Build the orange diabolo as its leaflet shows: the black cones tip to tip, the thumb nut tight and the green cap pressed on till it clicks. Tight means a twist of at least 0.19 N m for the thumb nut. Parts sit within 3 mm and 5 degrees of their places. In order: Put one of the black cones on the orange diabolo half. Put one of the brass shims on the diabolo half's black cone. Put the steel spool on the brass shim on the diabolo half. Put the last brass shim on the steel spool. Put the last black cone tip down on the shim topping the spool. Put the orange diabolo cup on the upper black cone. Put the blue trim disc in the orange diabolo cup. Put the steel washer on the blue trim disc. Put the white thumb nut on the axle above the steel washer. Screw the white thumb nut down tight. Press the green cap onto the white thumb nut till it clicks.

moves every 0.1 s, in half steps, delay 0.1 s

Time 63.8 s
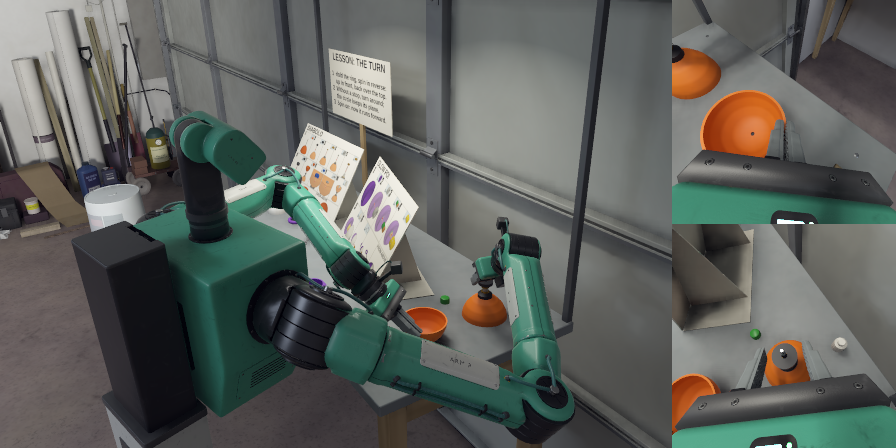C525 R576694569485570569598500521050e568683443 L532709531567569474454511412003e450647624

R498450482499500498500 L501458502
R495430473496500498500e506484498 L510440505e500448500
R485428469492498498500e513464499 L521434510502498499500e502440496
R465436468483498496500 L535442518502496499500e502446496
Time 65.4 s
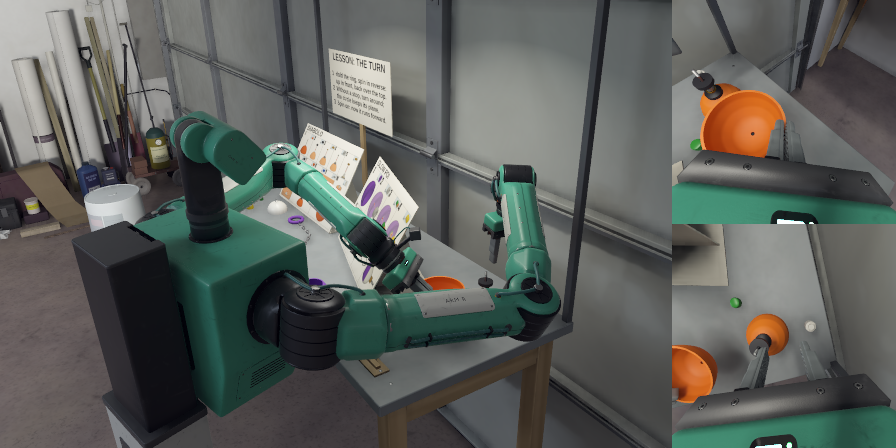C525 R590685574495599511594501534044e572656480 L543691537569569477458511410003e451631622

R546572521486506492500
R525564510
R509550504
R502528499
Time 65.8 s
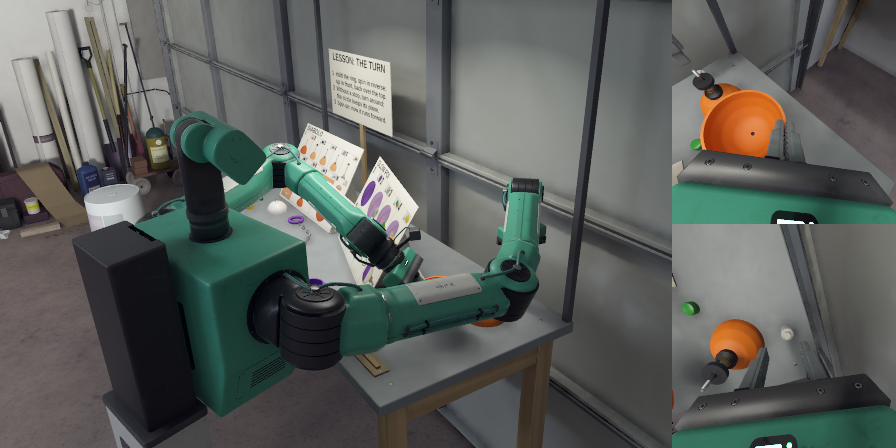C525 R600699579499600499595501530044e567657493 L543691537569569477458511410003e451631623

hold
hold
hold
R497522499
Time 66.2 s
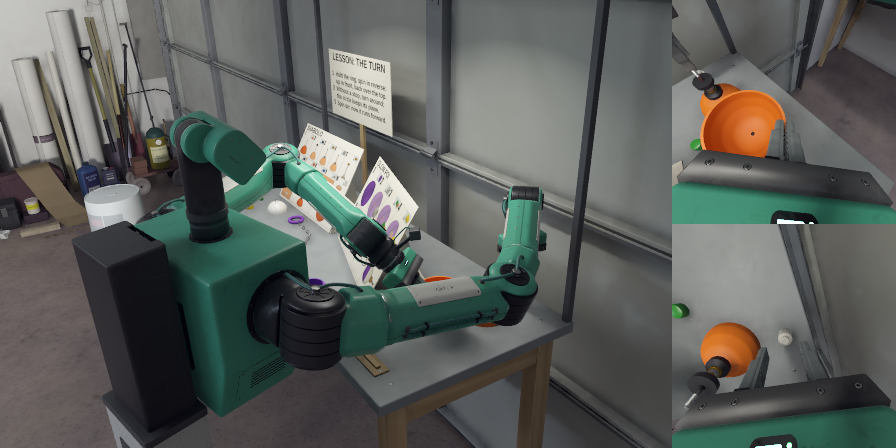C525 R601703579500600500595500530044e567658492 L543691537569569477458511410003e451631623

R499544498
R499552498
R499542498
R498536497
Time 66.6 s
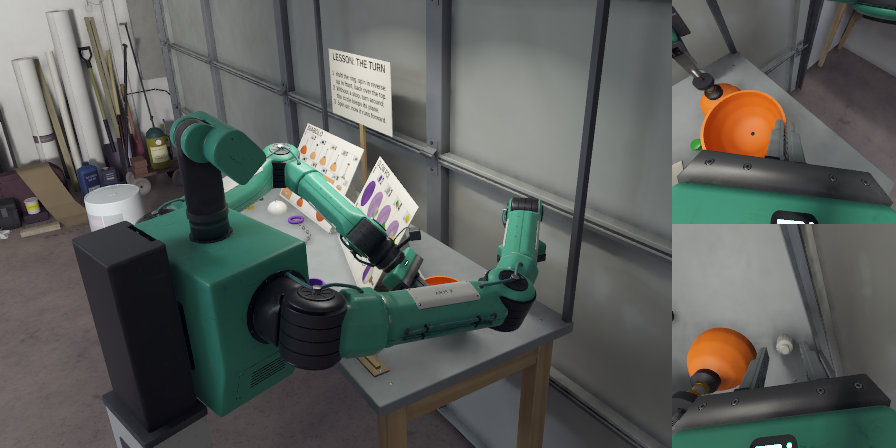C525 R601711579500600500595500530044e566662492 L543691537569569477458511410003e451631623

R498530497
R497516499
hold
hold
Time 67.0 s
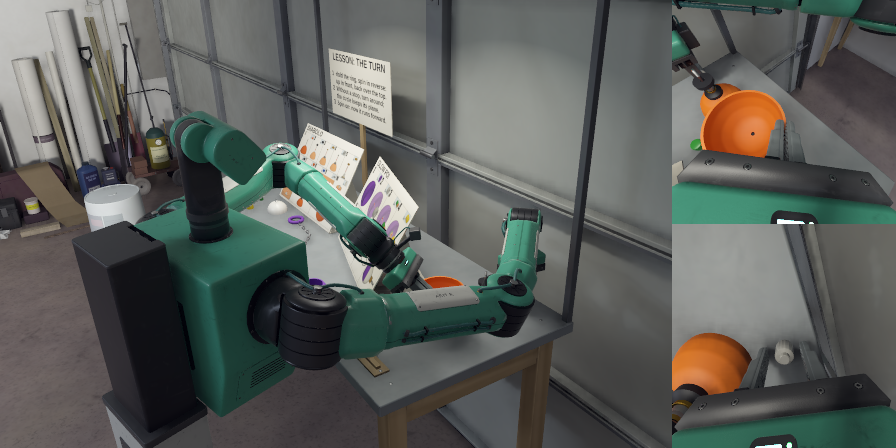C525 R601717579500600500595500530044e566665492 L543691537569569477458511410003e451631623

R497496499500500500471
hold
hold
hold
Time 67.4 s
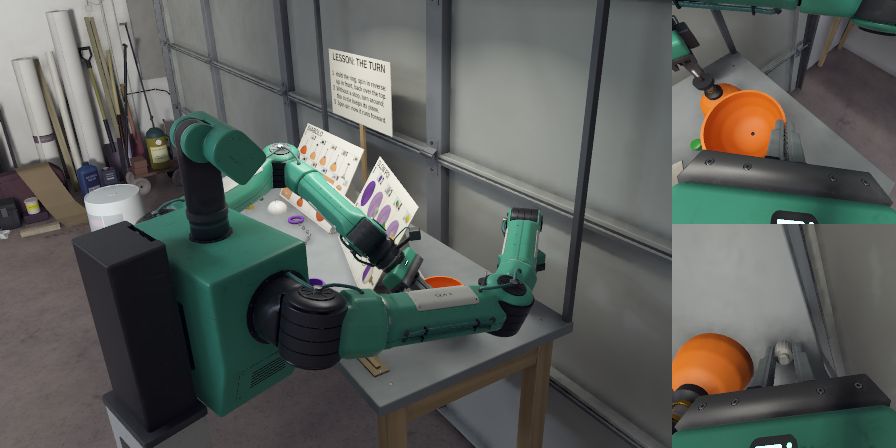C525 R601717579500600500595500530024e566665492 L543691537569569477458511410003e451631623

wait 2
R496474498
R494446494501502497500
R484426479502504496500
R473418460504506495500 L498496501500498500500
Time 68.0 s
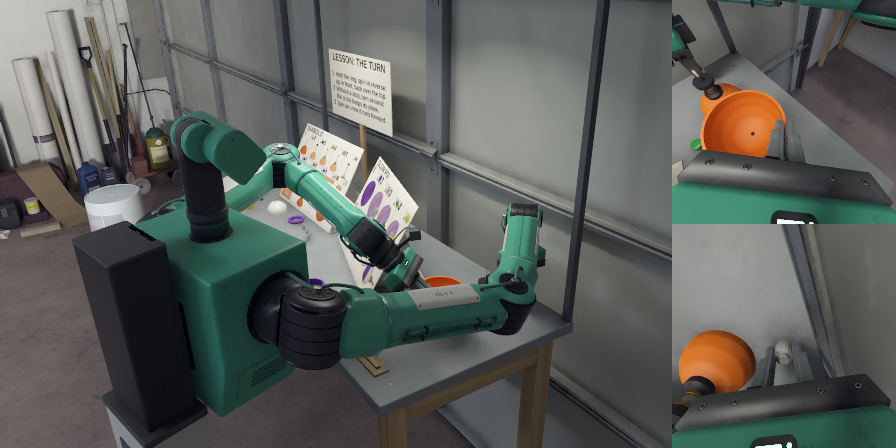C525 R601712579500600500595500530024e567663491 L543691537569569476458511410003e451631623

R461424442504508495500e524498430 L509486514500492500500
R453432430506510494500e524500418 L523474528500486500500
R453440421504514495500e520500416 L534464547500480500500
R459440412502516496500e520480416 L545454559500472500500
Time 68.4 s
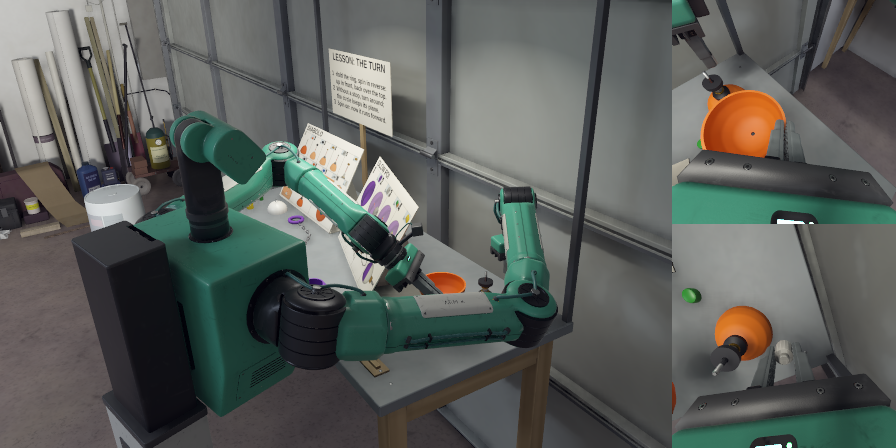C525 R594697568505600504597494525024e572661476 L546688540570569480463511408003e451630622

R475444407498518501500e519458417 L550448568500468500500
R491448397494522506500e515448415 L552446571500468500500
R508458393490528511500e510442418 L550446568500468500500
R522470392489530512500e504450420 L545450564502470499500
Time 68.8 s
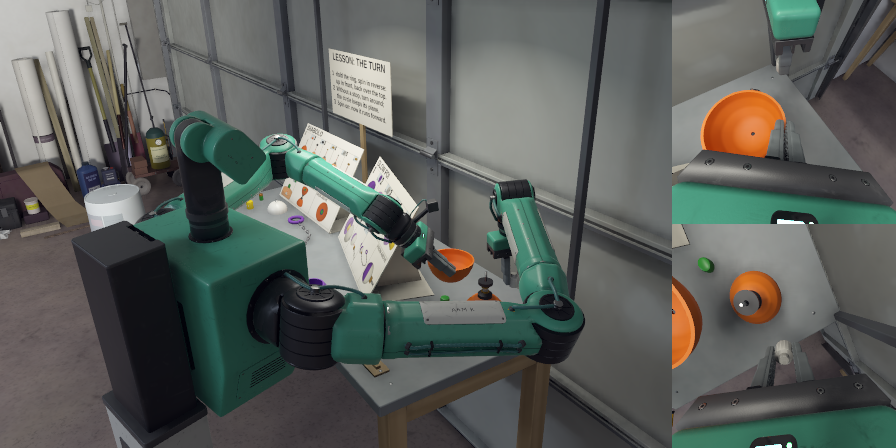C525 R589686548506600503599494512024e576654457 L556679554572569495483510402003e451624621

R529486392492534510500 L540462555502474499500
R528500395495536508500 L535476544500480500500
R524520407499536503500 L528500525500488500500
R521528425503532498500 L520514513502494499500
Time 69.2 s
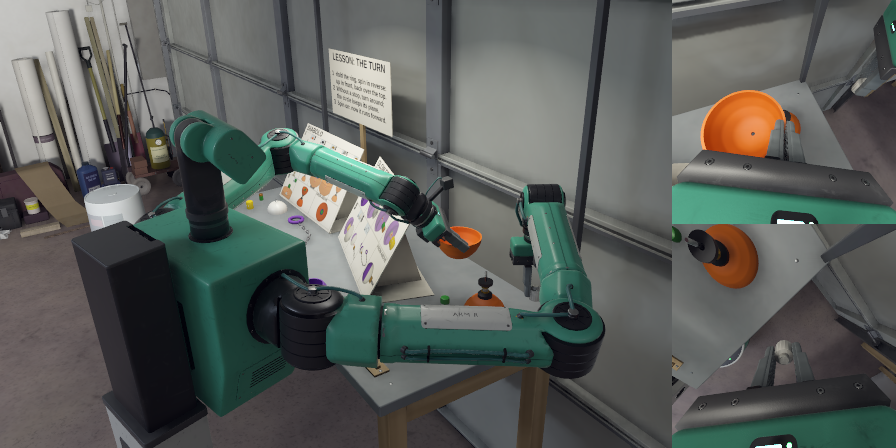C525 R595683525499600497599501488024e576648438 L566671565571570508502510401003e454620618

R515526445504524495500 L509512506
R509518466502516496500 L499502503
R502508485501508497500
R498502494
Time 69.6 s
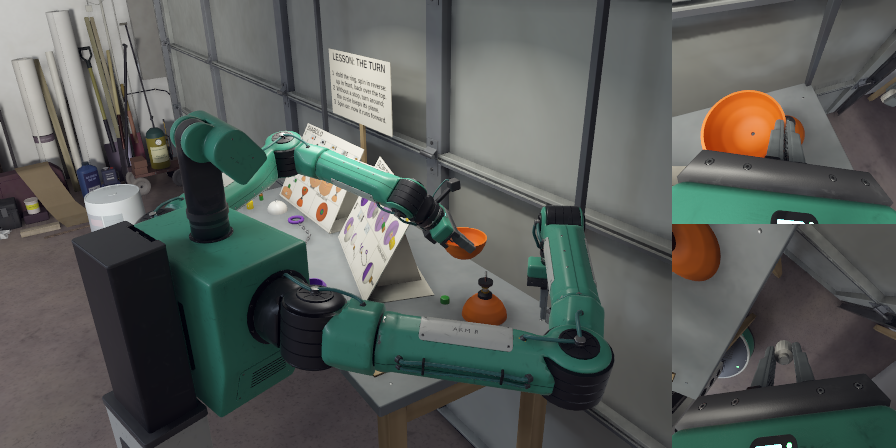C525 R599688513500600499595500470024e573650425 L569673567571569511504511401003e455622617

hold
hold
hold
hold
L512500481e520502483
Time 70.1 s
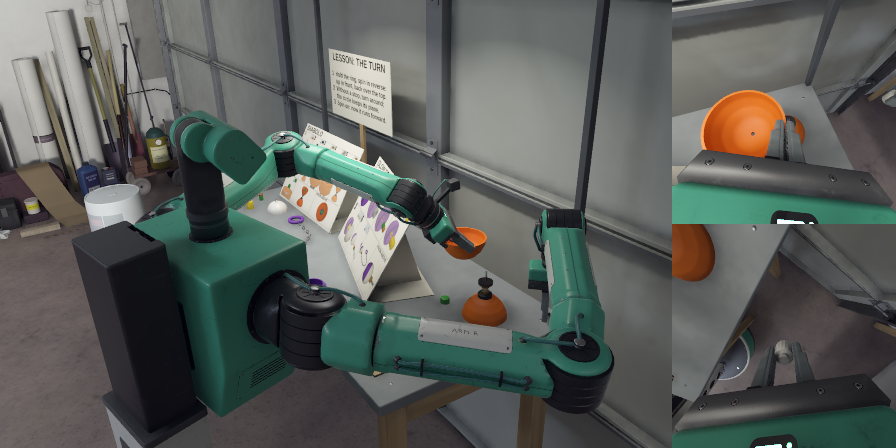C525 R599689512500600499595499468024e573650424 L569673567571569511504511401003e455622617

L528500461e537498465
L540502444500500500500
L544502442
L536506451
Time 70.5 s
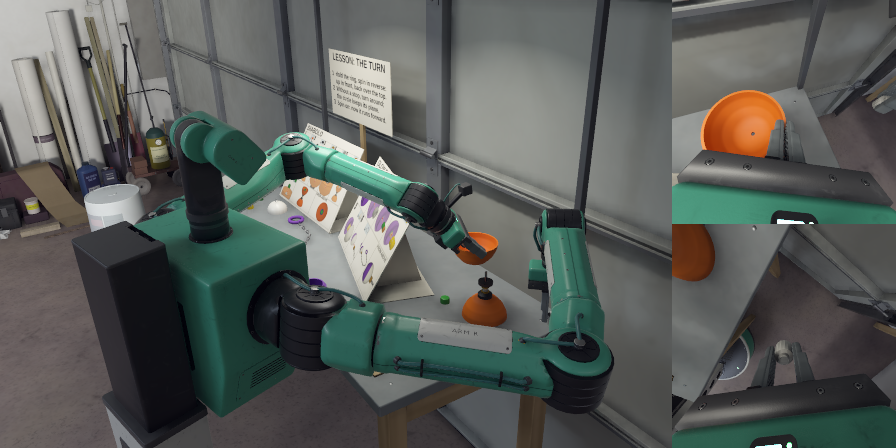C525 R599689512500600499595499469024e573650424 L575674559571570510504511401003e462622611

L521508470
L509508487
L500510496
L497510499
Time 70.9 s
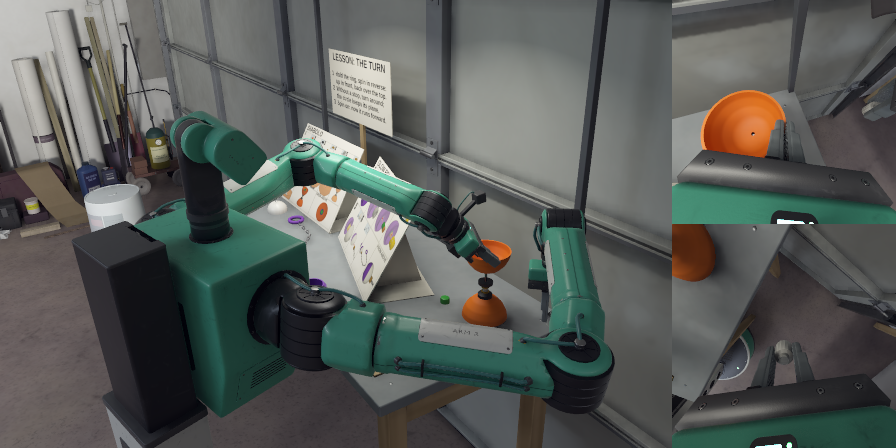C525 R599689512500600499595499469024e573650425 L580676553571569511504511401003e468624605

L497512499
hold
hold
hold
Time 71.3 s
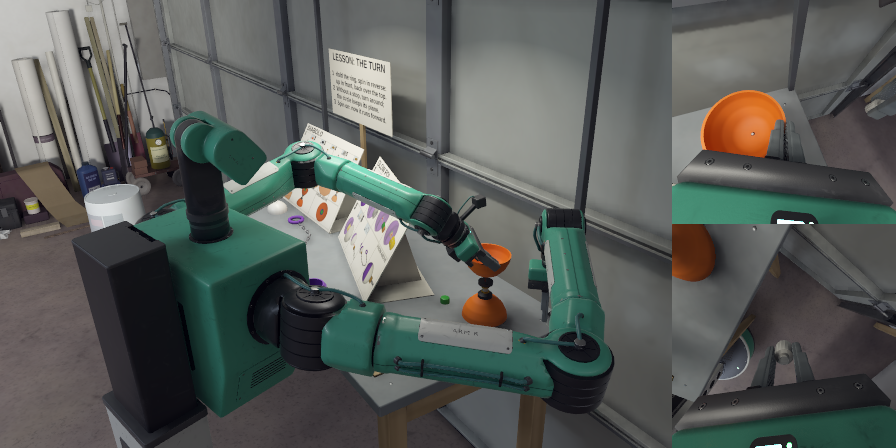C525 R599689512500600499595499469024e573650424 L580678553571569511504511401003e469626605

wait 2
L496508500
L496520500
L497526499
L497520499500500500521
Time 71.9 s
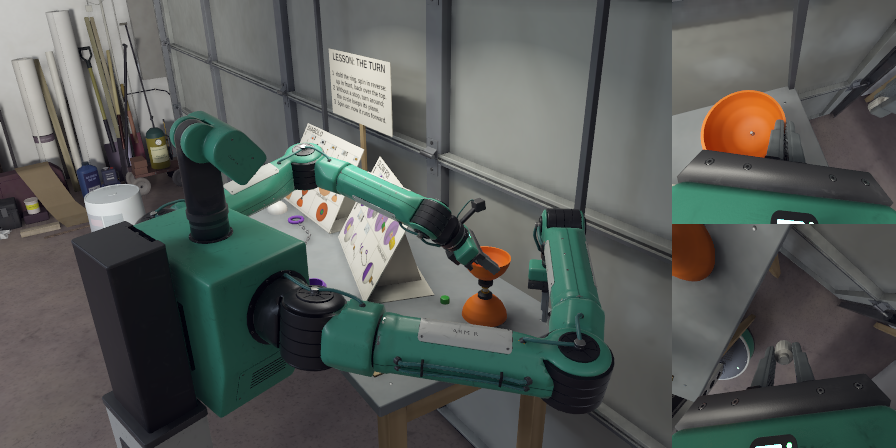C525 R599689512500600499595499469024e573650424 L580681553571569510504511401003e469627605

L497512499
hold
hold
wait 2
L493472504500498500500e500478496
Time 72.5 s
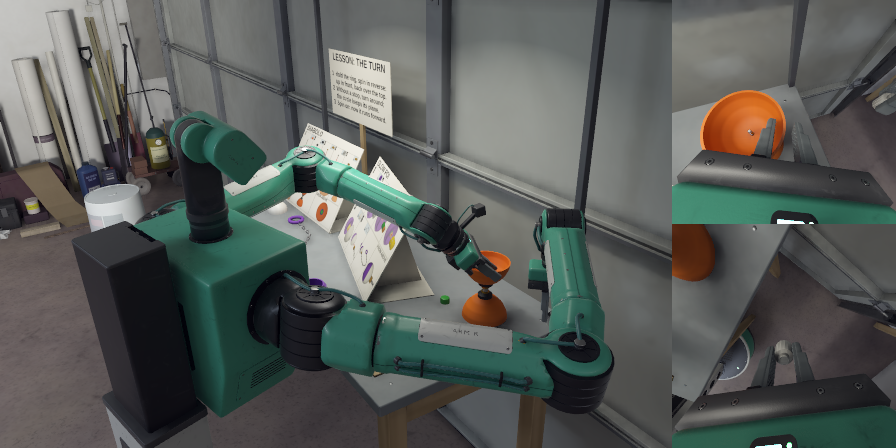C525 R599689512500600499595499469024e573650424 L580684553571569510504511401024e469629605

L488448507e493464500
L470436516498496501500e481466515
L452440528498492504500e466466529
R497498502 L432442543497488502500
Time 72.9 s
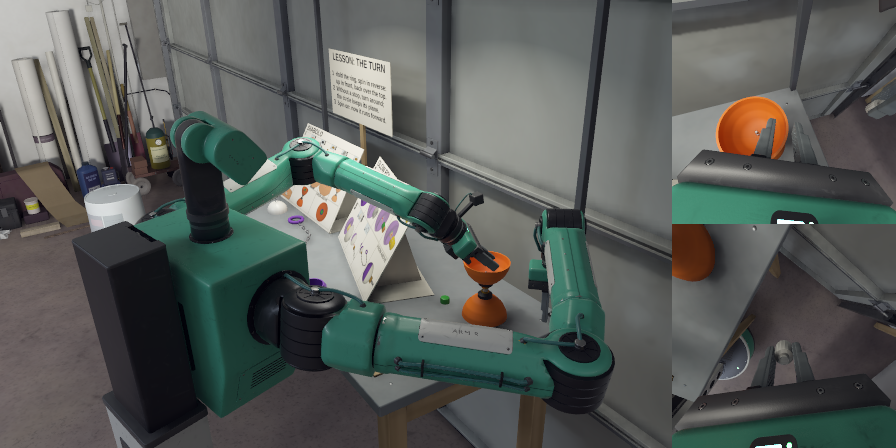C525 R599689512500600499595500469024e573650424 L578676554571570512506511401024e467623606

L422444552497486502500
L413444557497486502500
L412446556496486505528e428466548
L410446557496486505500e425464543
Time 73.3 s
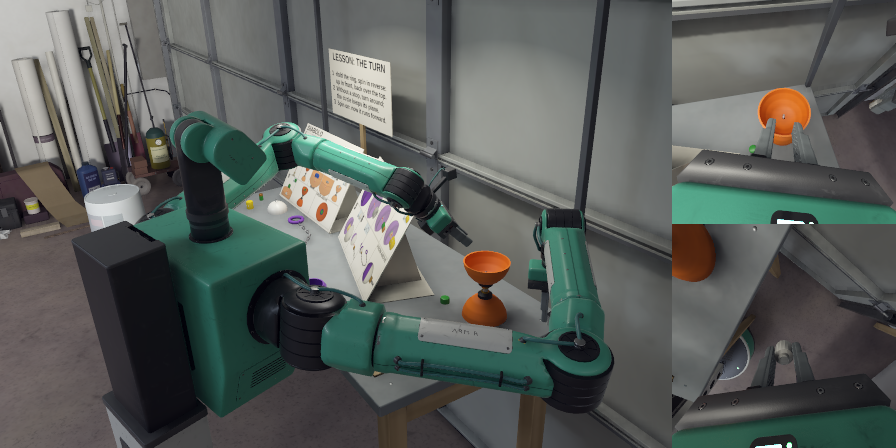C525 R599689513500600499595500469024e573650425 L562664565568571516515508401024e454615616

L410444557496486505500e421466540
L410448559495484503500e419474540
L409450562495484503500e416478536
L406456564496484505500e413484534
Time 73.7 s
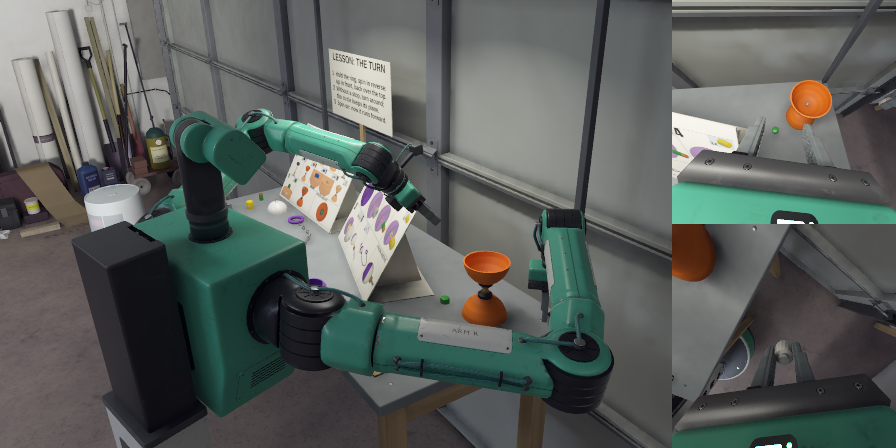C525 R599689512500600499595500469024e573650424 L544653577564574521525506403052e437608625

L405462567494484506500e409490532
L405470567494484506500e408498530
L406474571495482503500e402502529
L406484571495482503500e403510526
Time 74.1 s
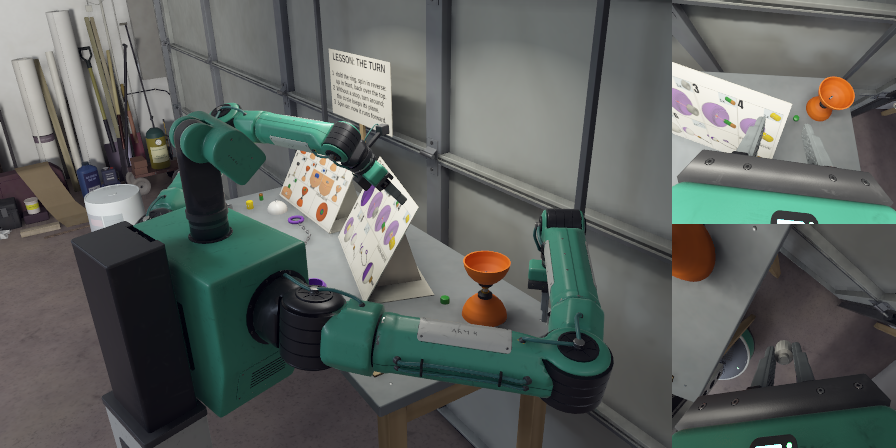C525 R599689513500600499595500469024e573650424 L525645590559576525536503407052e417605632

L405490574495482503500e401518523
L408498575496484505500e403526519
L407504578496484505500e400528514
L409512577495482503500e403530507
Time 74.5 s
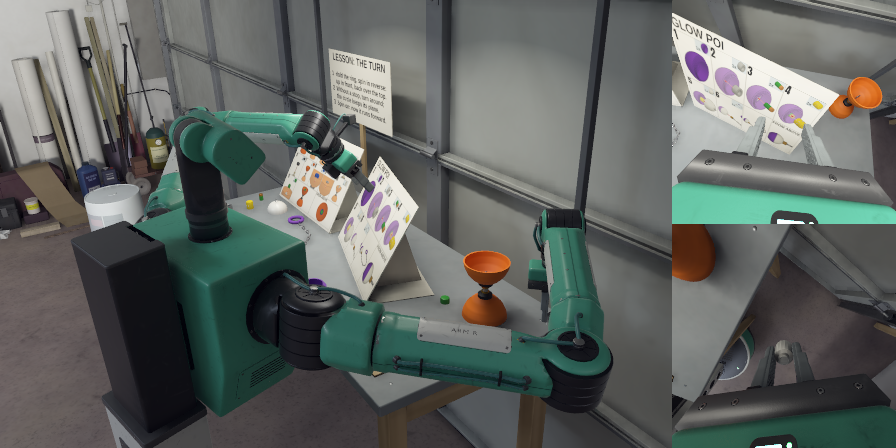C525 R599689513500600499595500469024e573650424 L505643606554578530547501412052e395608637

L410516575495482503500
L412520574496484505500
L412524577496484505500
L414528578495482503500
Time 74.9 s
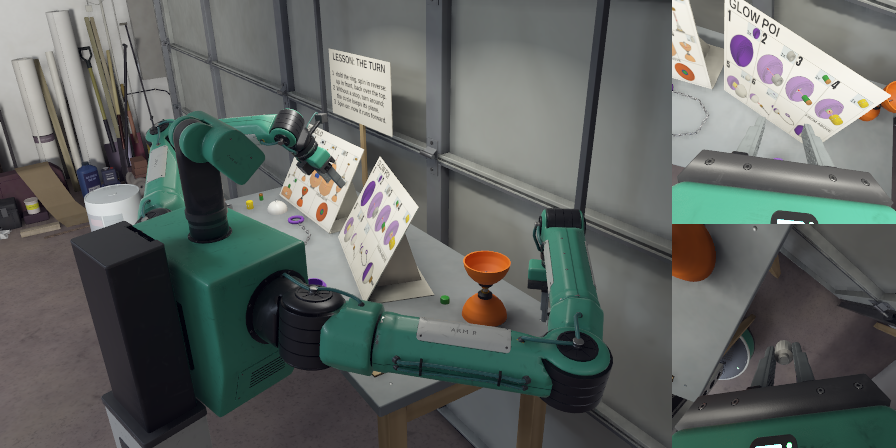C525 R599689513500600499595499469024e573650424 L487646622549581533557499418052e374616638

L415528579497482502500e417540484
L418528580498484504500e423534480
L423528580498484504500
L424534581495482503500
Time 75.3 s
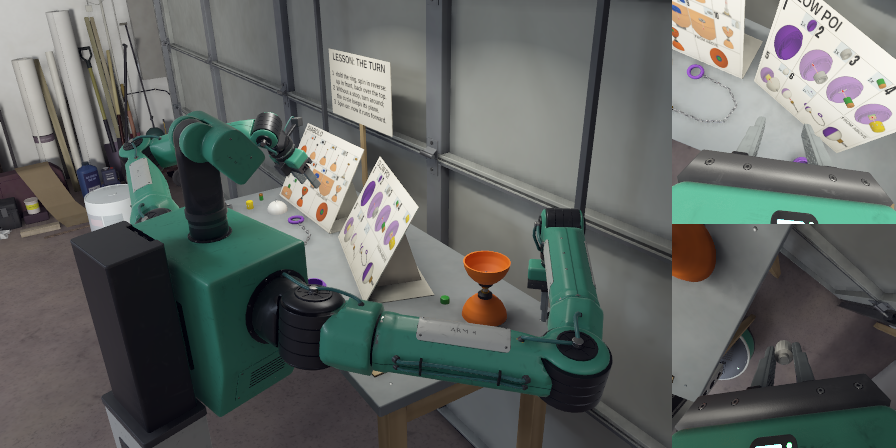C525 R599689513500600499595499469024e573650425 L469652639543583536567498426052e355625634

L425536583495482503500
L427538586496484505500
L431538586498484504500
L436540586497484502500
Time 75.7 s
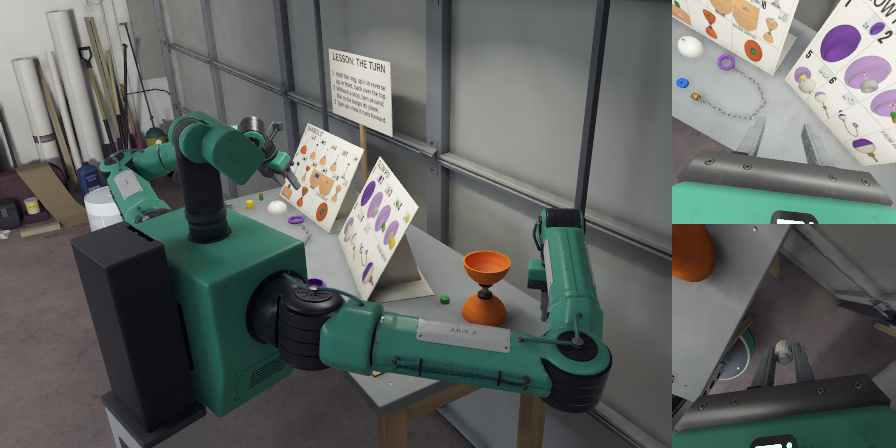C525 R599689513500600499595499469024e573650425 L453660657536585538575497434052e343634629

L436542586495484503500
L439544586496484505500
L440544588498484504500
L444546587498484504500
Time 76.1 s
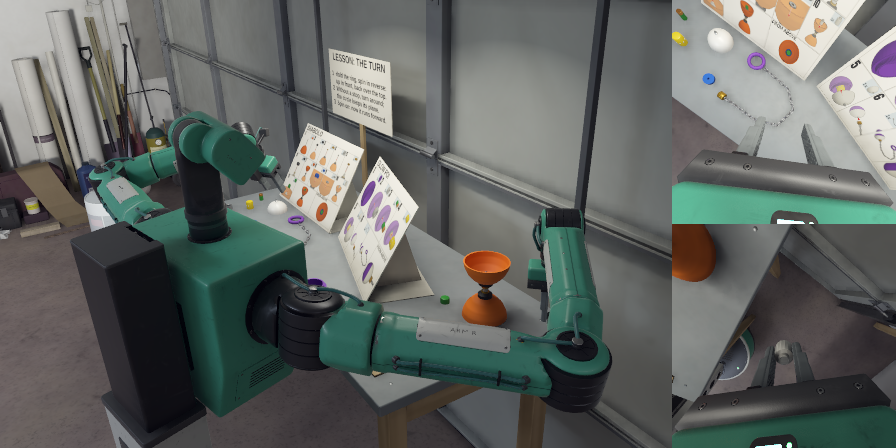C525 R599689513500600499595499469024e573650425 L440669676530587539583497444052e336638626

L442546588498484504500e501500497
L442546588498484504500e505498504
L444542587498486504500e511498507
L444546587498486504500e516498511
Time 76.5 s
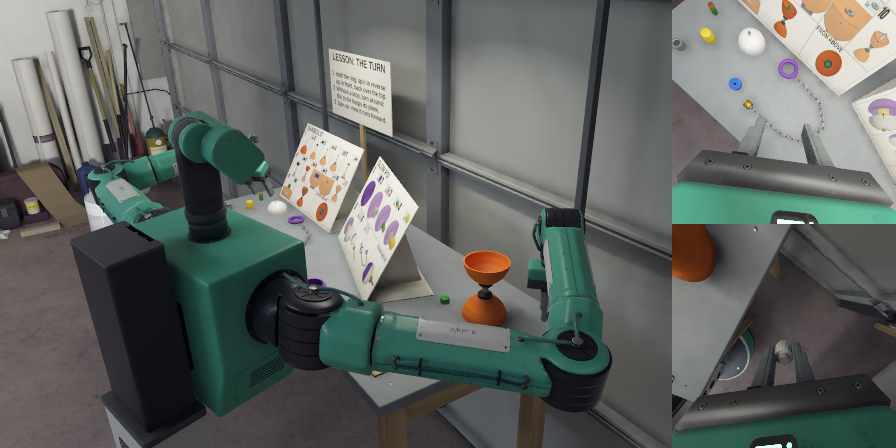C525 R599689513500600499595499469024e573650425 L428679695523589540589498454052e335639625

L444546587498484504500
L444546587498484504500
L447548585497486502500
L458554572498488501500
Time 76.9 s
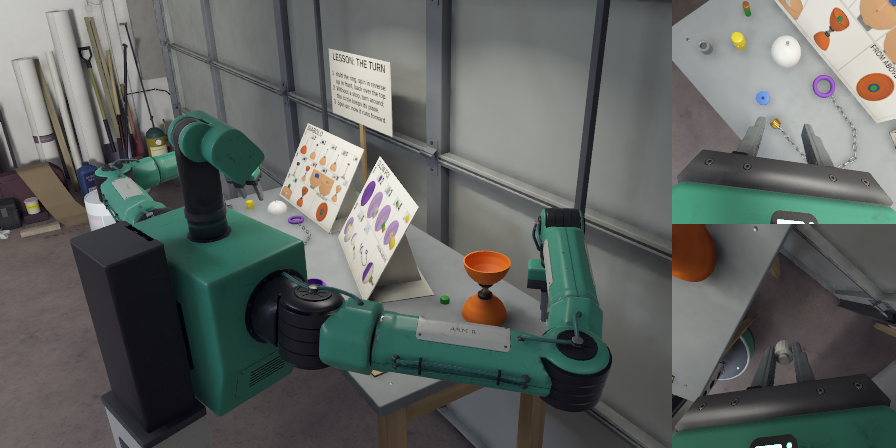C525 R599689513500600499595499469024e573650425 L416690714516591539593499464052e339639628

L470562554499490503500
L484556534
L496544517
L500522504
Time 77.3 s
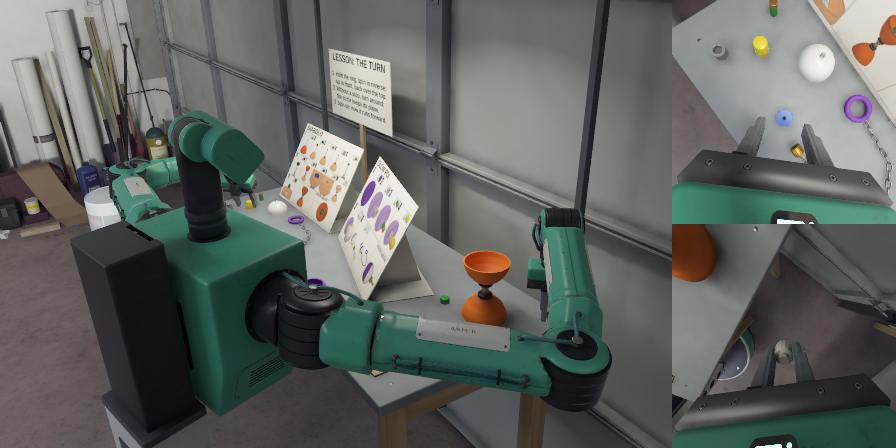C525 R599689513500600499595499469024e573650425 L409703727512592538595500470052e346640632

hold
hold
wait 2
L502496496
L503496493
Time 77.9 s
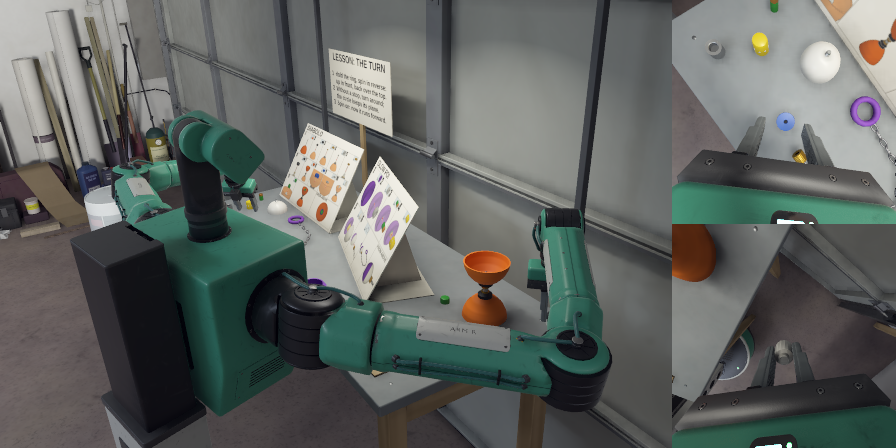C525 R599689513500600499595499469024e573650425 L409706728512591539595500470052e347641632

hold
hold
hold
L505520504
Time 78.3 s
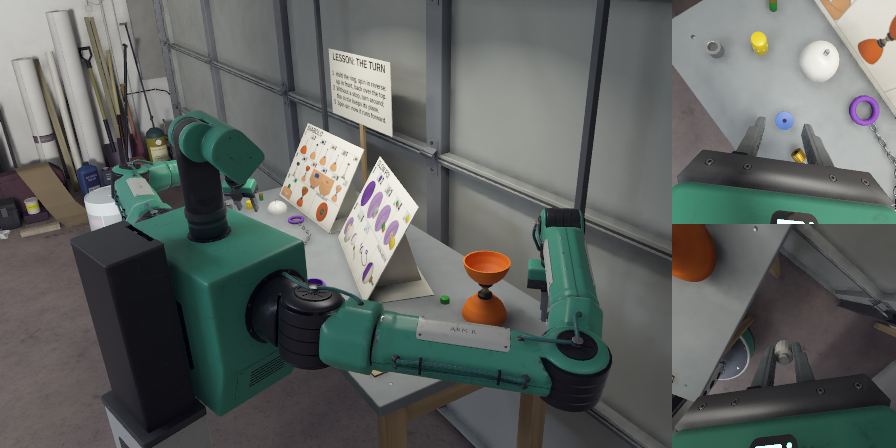C525 R599689513500600499595499469024e573650425 L409706727512591539595501470052e346641632

L509540511
Re502502506 L507548512499500498500e531504516
L507540507
L502532503
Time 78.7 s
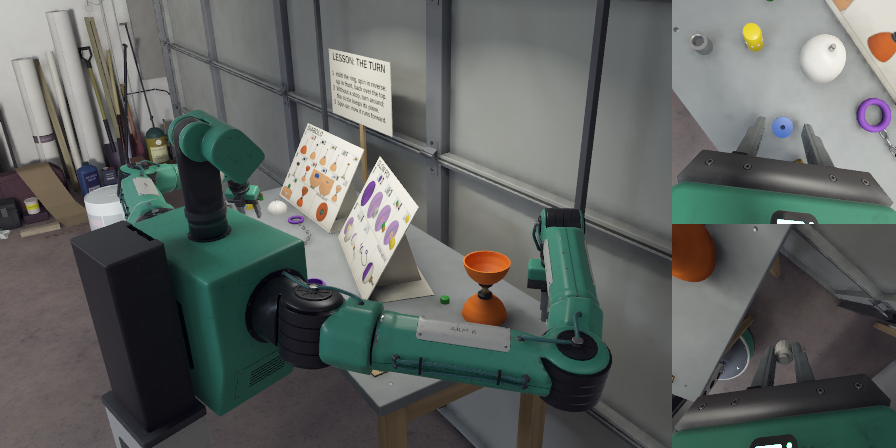C525 R599689513500600499595499469024e573650425 L410714730512592538595500470052e350642634

L502528499
L500516500
hold
hold
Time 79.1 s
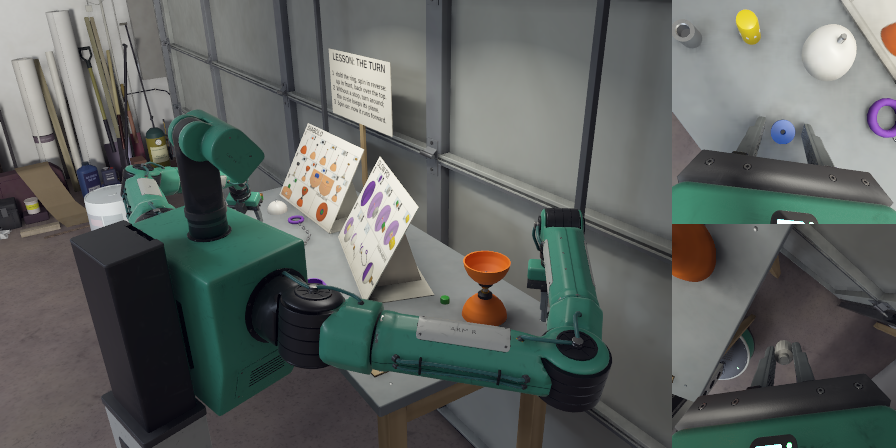C525 R599689513500600499595499469024e573650425 L411719730512591538595500470052e352643635

L500496496500500500472
hold
L499496498
hold
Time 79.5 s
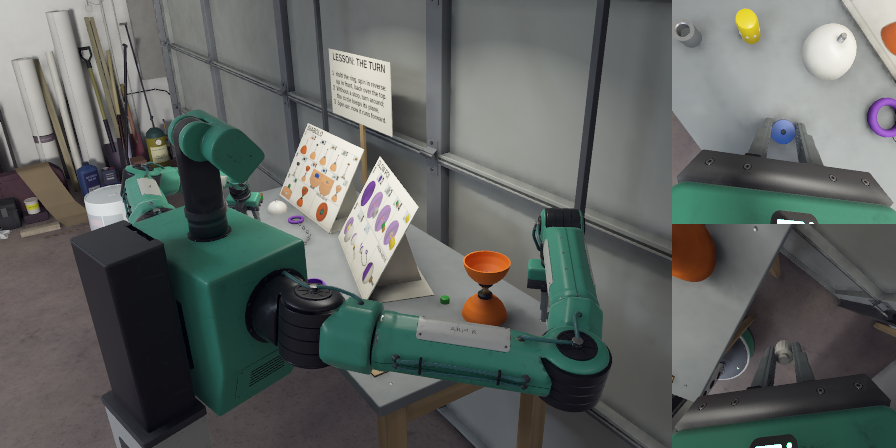C525 R599689513500600499595499469024e573650425 L411719730512592538595500470033e352643635

hold
hold
L501472494
L505446490
L520432471
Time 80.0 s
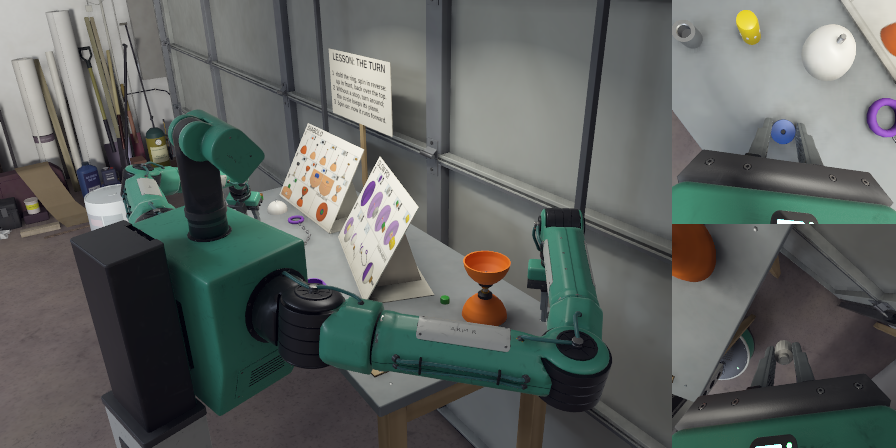C525 R599689513500600499595499469024e573650425 L411717730512592538595500470033e352643635

L536436449
L554446428499500503500
L563460416
L567470411497500502500
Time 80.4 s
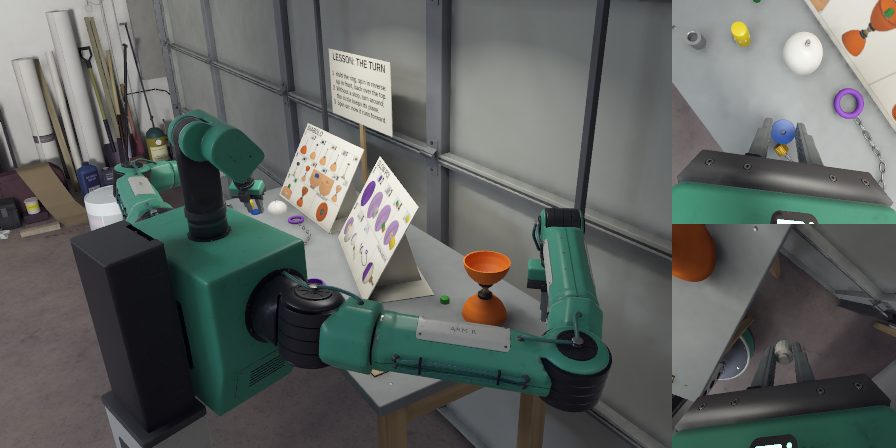C525 R599689513500600499595499469024e573650425 L418705721512592538595500470033e347640632

L565472409497500502500e509488504
L567470408e516482506
L567470408498500501500
L567470408497500502500
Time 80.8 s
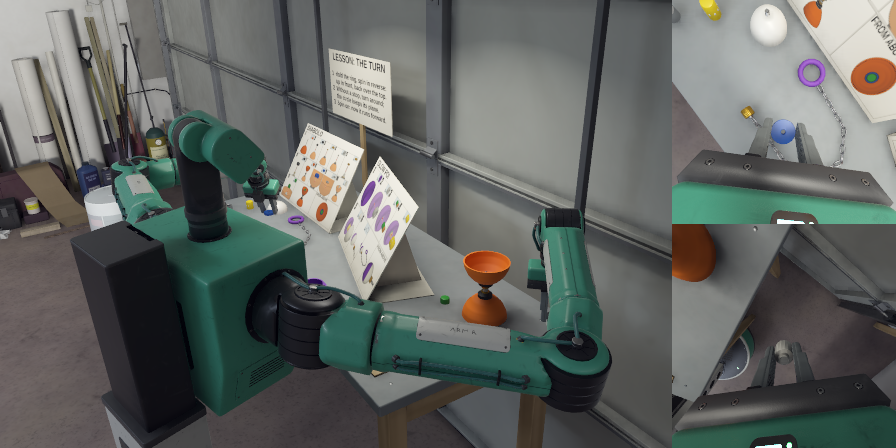C525 R599689513500600499595499469024e573650425 L432699702511592537595501470033e347638632

L567470411
L567470411
L567470411498500501500
L565470409e551478517
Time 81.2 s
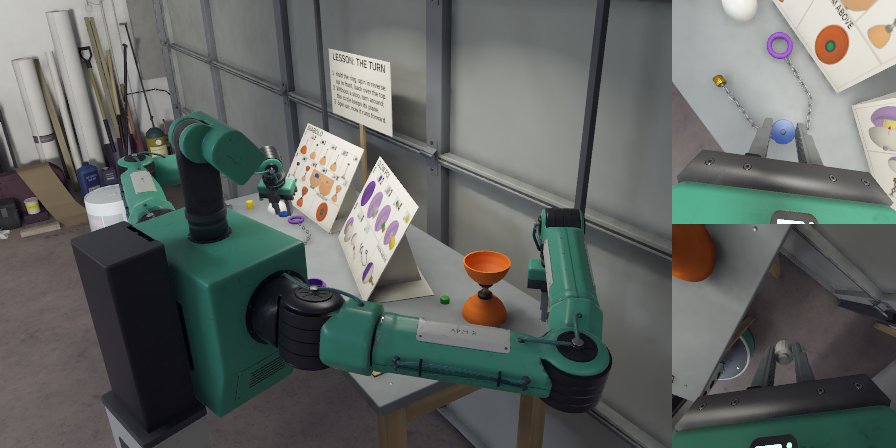C525 R599689513500600499595499469024e573650425 L447693683510593536595502470033e352635634

L564468407498502501500e556474517
L563466408498504501500e557474516
L561466409e559476515
L560466408500504500500e565476513
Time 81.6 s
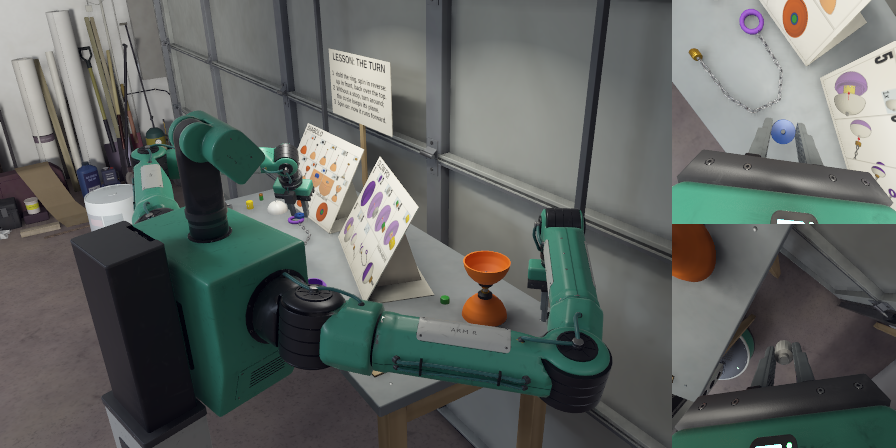C525 R599689513500600499595499469024e573650425 L461686664509593535595503469033e362631638

L561466405500504500500e569472511
L557466407500506500500e574472508
L557464407499506498500e570470506
L556462405499506498500
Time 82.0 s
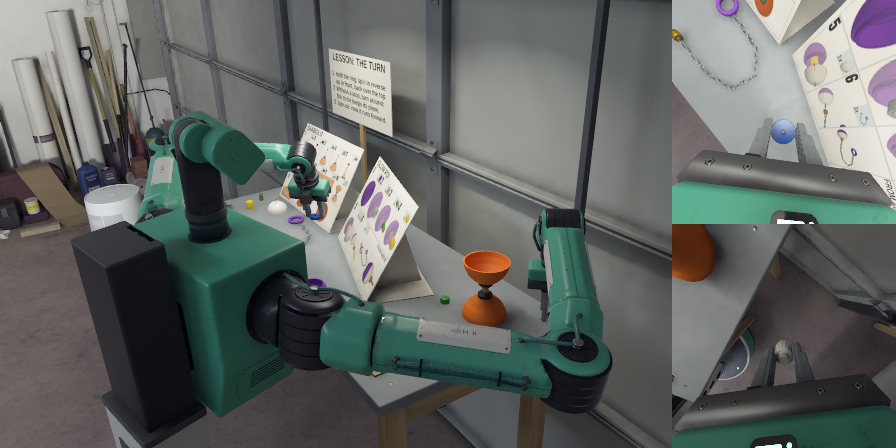C525 R599689513500600499595499469024e573650425 L474680645510593535594503466033e376625640

L553462405500508500500
L553462405502508499500
L553462408502508496500e581464489
L553460405501510497500e583462485
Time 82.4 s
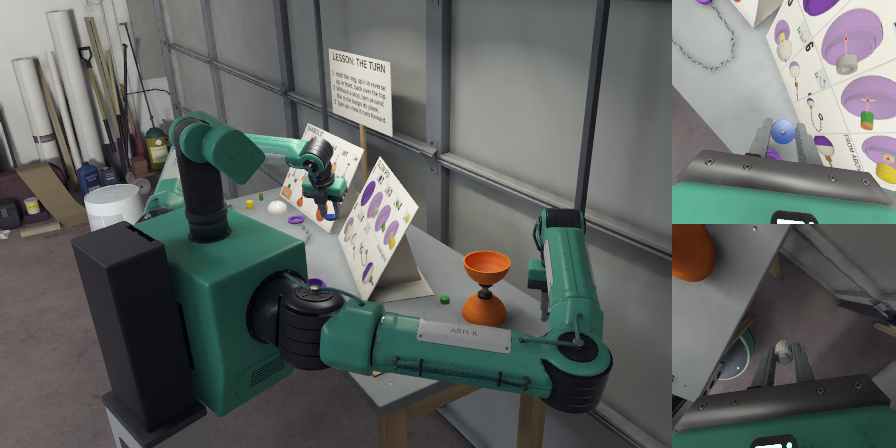C525 R599689513500600499595499469024e573650425 L486672625512593535592502462033e392618640

L554462406501510497500e583462481
L559466406501512497500
L564470410501512497500
L570476413501516497500
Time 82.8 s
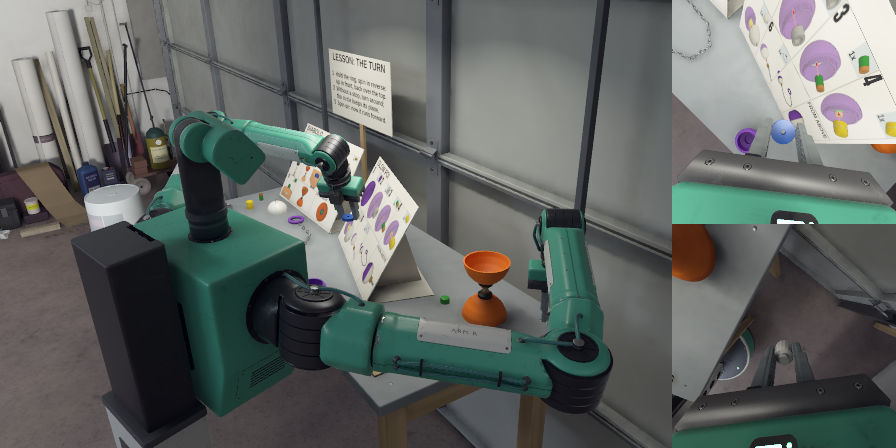C525 R599689513500600499595499469024e573650425 L498664605517592535589501455033e410610636

L576482419501518497500
L583490426501522497500
L589496432501524497500e588498459
L595504437499526498500e585504455
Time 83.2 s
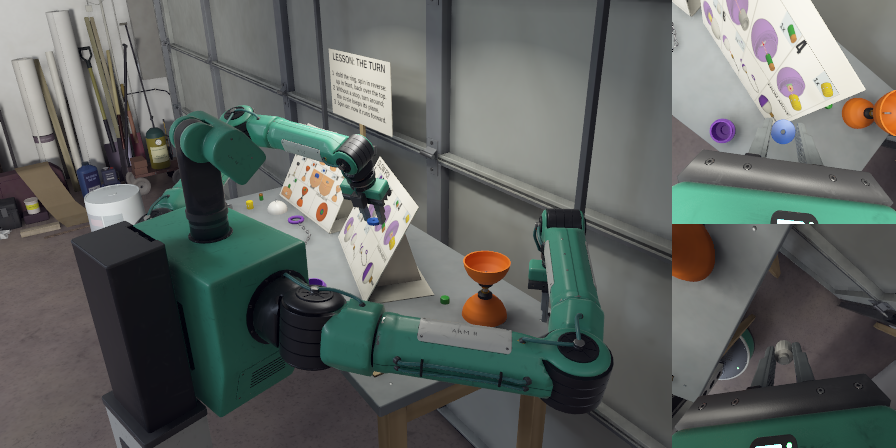C525 R599689512500600499595499469024e573650425 L515661588522592533583501444033e430607628

L600510444499528498500e581512456
L603518454501530497500
L605522460501532497500
L604526463499532498500
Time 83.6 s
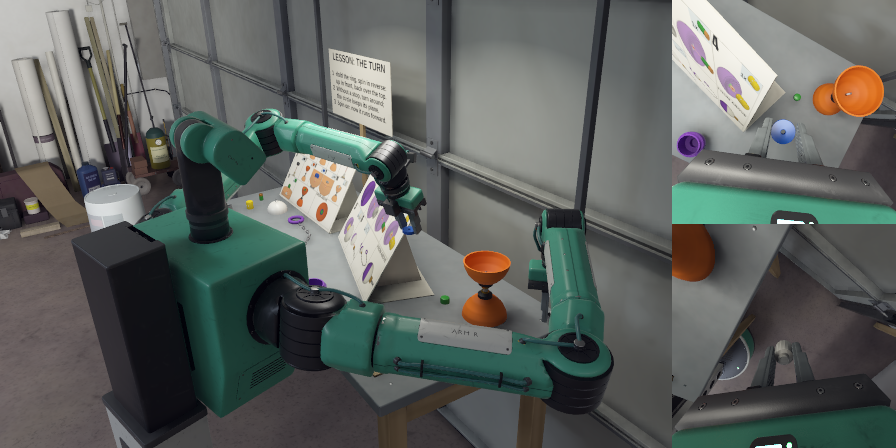C525 R599689512500600499595499469024e573650425 L536663575528592528570500429033e448608618

L604526465499532498500
L602526466501532497500
L595526471501530497500
L578526477501524497500
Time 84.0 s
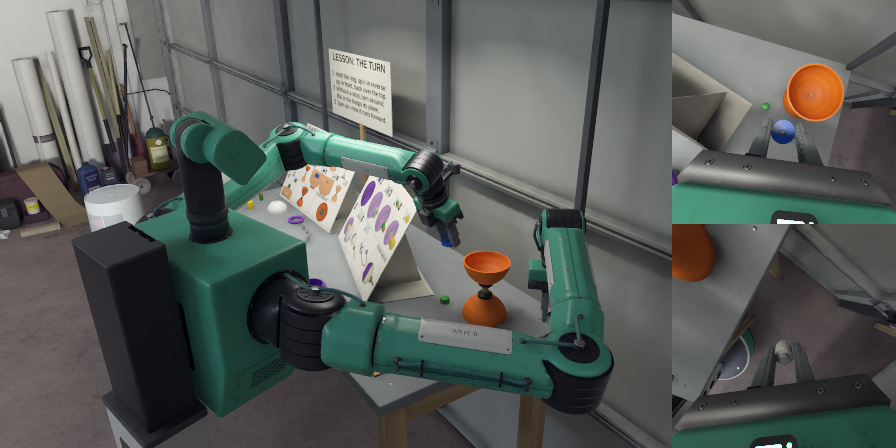C525 R599689513500600499595499469024e573650425 L559669567534592521552500414033e462616608

L560524486501518497500
L541526498499512498500
L527526505
L512518504
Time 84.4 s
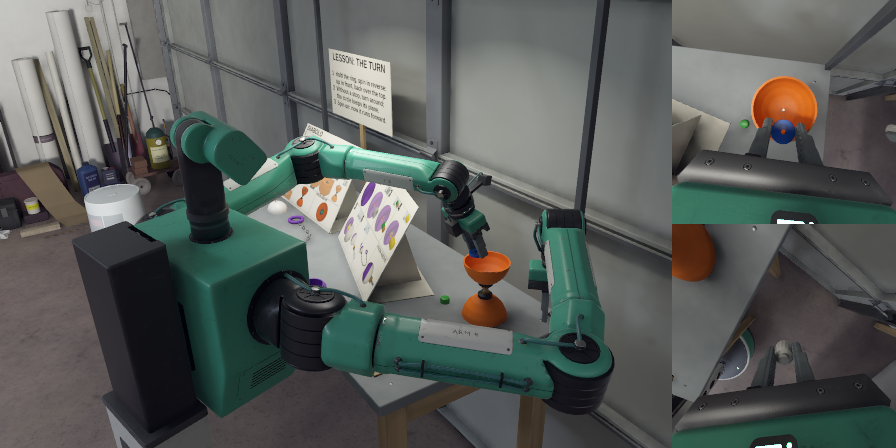C525 R599689512500600499595499469024e573650425 L573675563537592516539500408033e471622601

hold
hold
hold
hold
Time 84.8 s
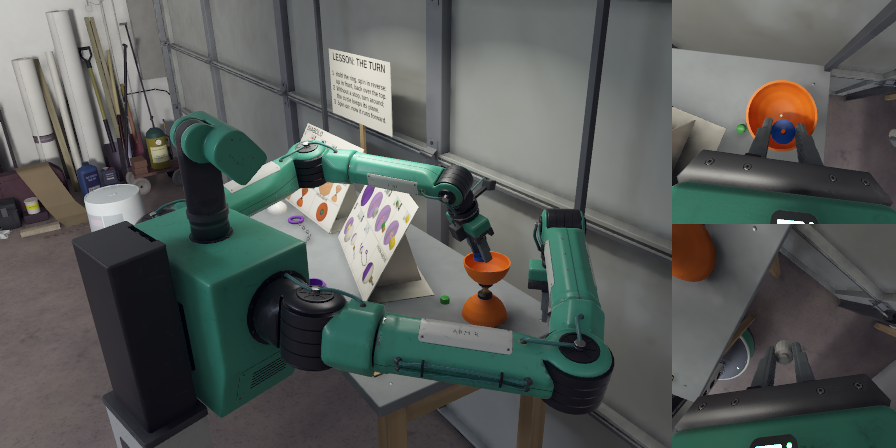C525 R599689513500600499595499469024e573650425 L575677564537592515539500408033e472624600

hold
L495498503
L493498504
hold
hold
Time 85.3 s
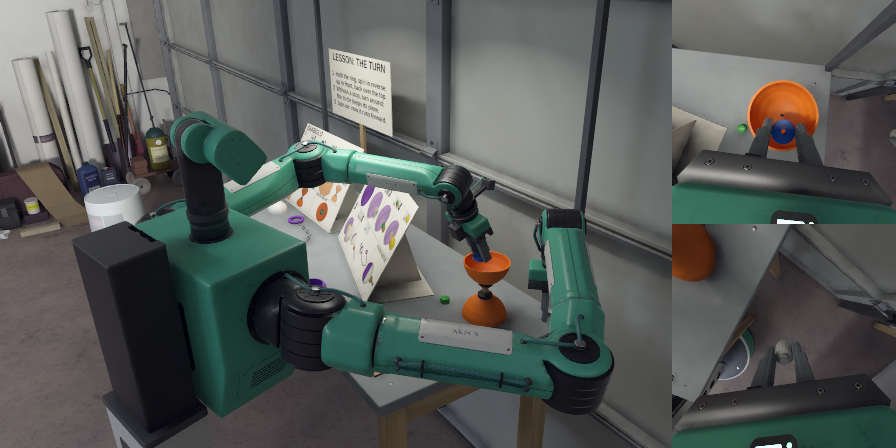C525 R599689512500600499595500469024e573650425 L575677564537592515539500408033e471624601

hold
L508516505
L518534510502502499500
L524542511
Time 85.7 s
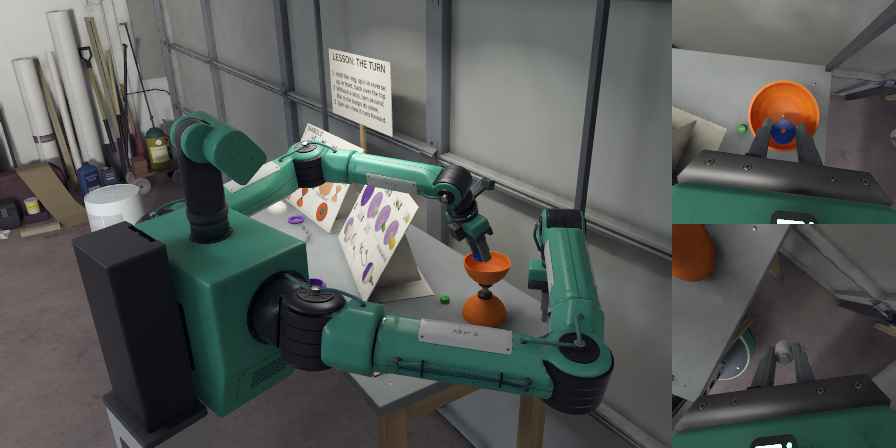C525 R599689512500600499595499469024e573650425 L575678565537592515539500408033e472625600

L520534509
L509524504499500498500
L499516503
L497512502
